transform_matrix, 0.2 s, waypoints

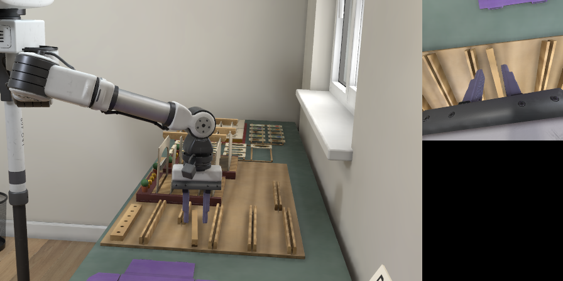R 706 -224 71, 0 -1 -100, -99 -11 0, 32. Base. Camera 816 -1447 526, -6 97 -22, 100 7 3
matrix: 0.107 -0.994 0.002 0.706 -0.994 -0.107 -0.010 -0.224 0.010 -0.001 -1.000 0.071; gripper: 0.032
base: 0.000 0.000 0.000

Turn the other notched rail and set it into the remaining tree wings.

matrix: 0.107 -0.994 0.002 0.704 -0.994 -0.107 -0.010 -0.220 0.010 -0.001 -1.000 0.038
base: -0.001 0.000 0.000
